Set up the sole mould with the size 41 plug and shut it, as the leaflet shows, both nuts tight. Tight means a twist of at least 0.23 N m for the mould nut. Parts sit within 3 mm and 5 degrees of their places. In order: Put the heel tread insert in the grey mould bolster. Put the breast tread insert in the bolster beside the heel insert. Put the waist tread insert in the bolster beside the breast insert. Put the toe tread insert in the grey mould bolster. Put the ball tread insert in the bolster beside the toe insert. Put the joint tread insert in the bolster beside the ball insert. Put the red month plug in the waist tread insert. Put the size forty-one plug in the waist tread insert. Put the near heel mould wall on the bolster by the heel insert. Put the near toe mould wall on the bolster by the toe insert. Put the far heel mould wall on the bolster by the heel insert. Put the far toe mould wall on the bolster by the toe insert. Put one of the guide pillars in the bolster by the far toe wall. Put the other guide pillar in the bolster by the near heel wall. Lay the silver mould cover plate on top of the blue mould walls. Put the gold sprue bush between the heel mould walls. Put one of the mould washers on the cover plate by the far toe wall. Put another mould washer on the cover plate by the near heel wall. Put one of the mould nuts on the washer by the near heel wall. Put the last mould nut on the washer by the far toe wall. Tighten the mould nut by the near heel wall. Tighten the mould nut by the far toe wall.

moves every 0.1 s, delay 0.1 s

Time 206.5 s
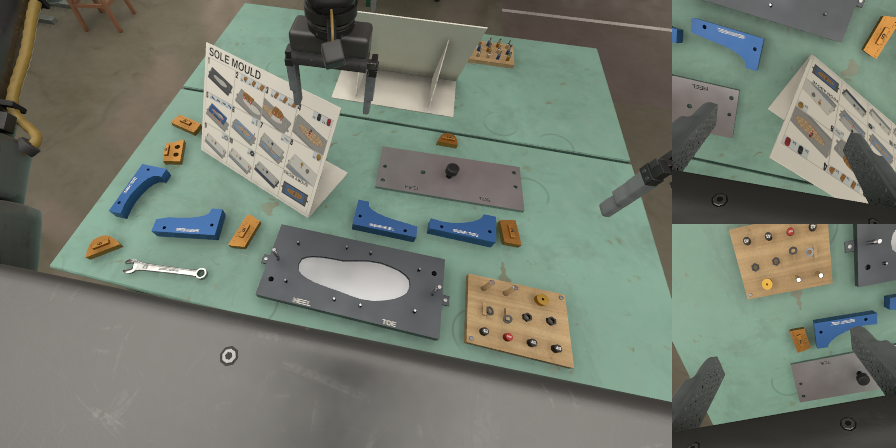C560 R610591305500600500402500518110e638493257 L498591361500600500402500518110e442513339 E511561

hold
B500500503
B500500509
B500500519
B500500529
R498499501 L497500501 B500500537
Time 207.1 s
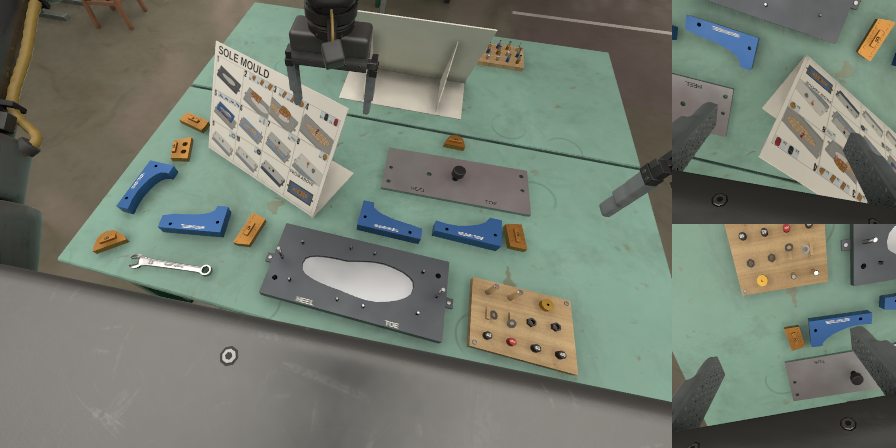C560 R610591305500600500402500518110e638493256 L498591361500600500402500518110e443513340 E511561

B500500545
R498500501 L498500500 B500500553
B500500561
B500500566
R499499500 L499500500 B500500572
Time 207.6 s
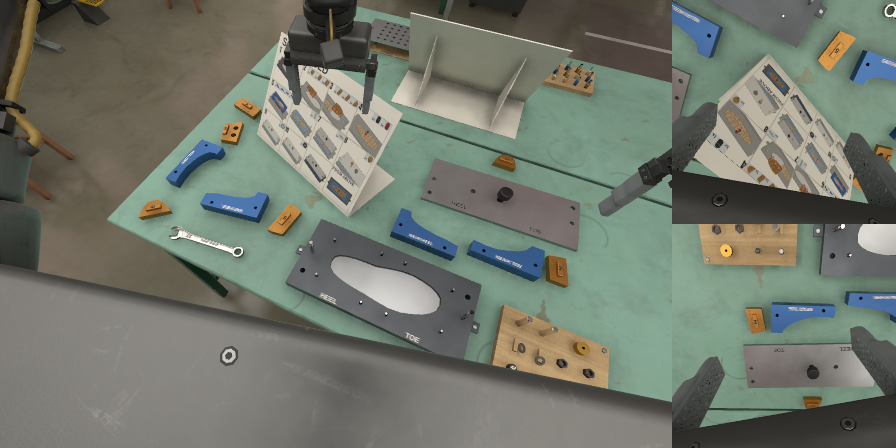C560 R610591306500600500402500518110e639493254 L498591361500600500402500518110e445513340 E511561

L498500500 B500500576
B500500579
R499500500 B500500580
B500500582
B500500582
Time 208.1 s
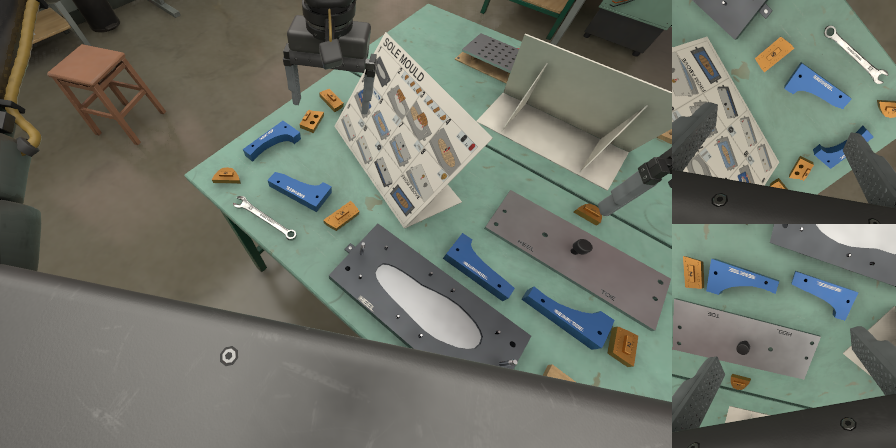C560 R610591306500600500402500518110e638493257 L498591361500600500402500518110e442513339 E511561

B500500581
B500500579
B500500575
B500500570
B500500565
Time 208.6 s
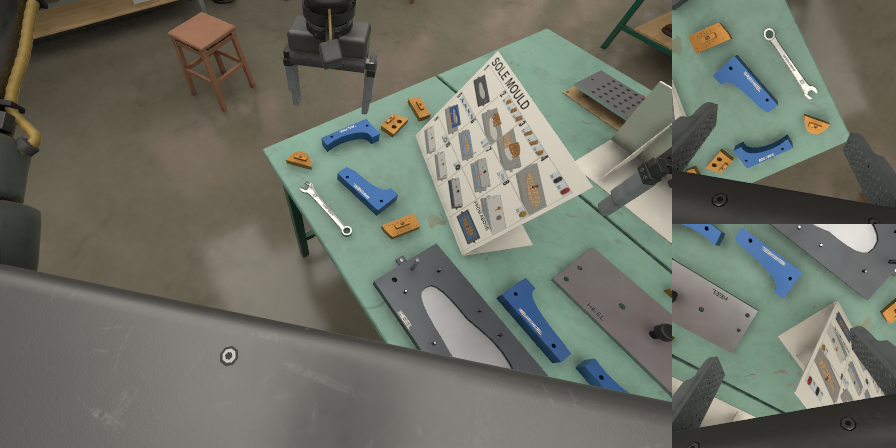C560 R610591306500600500402500518110e639493254 L498591361500600500402500518110e445513340 E511561

B500500559
B500500551
L501500499 B500500543
R501499499 B500500536
B500500527
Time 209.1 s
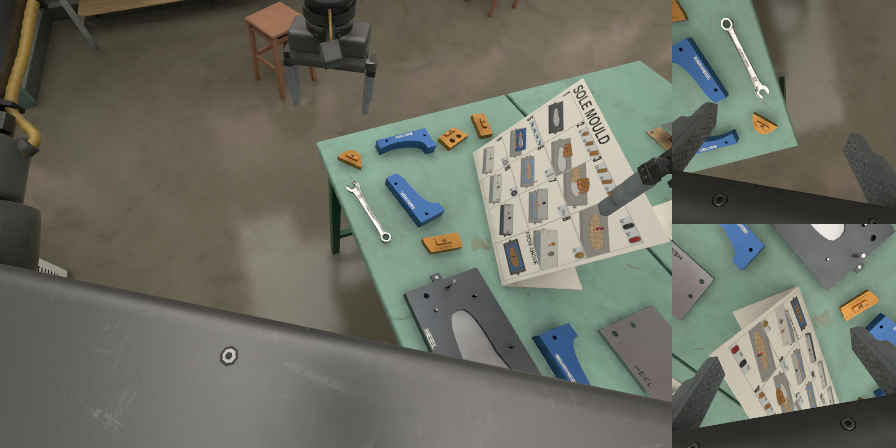C560 R610591306500600500402500518110e638493257 L498591360500600500402500518110e442513339 E511561

R501500498 L501499500 B500500518
L502499500
B506500502
B519500499
B534500499
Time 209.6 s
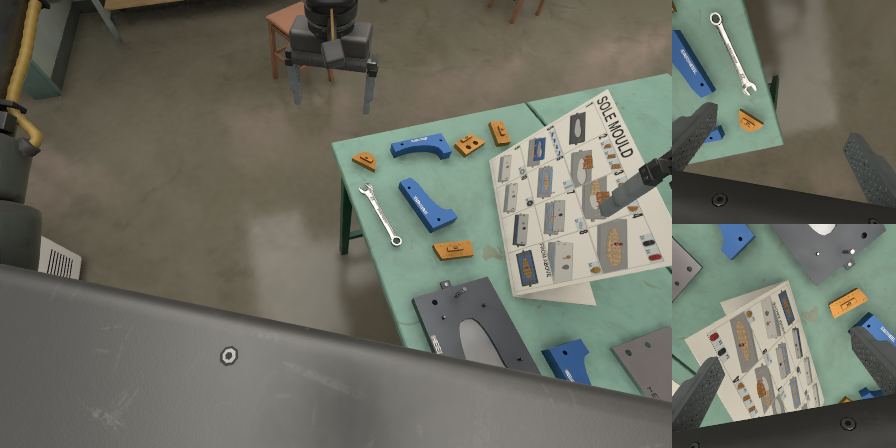C560 R610591306500600501402500518110e639493259 L498590361500600501402500518110e443513341 E511561

B546500499
B554500499
B558500499
R501500500 B556500499
B550500499
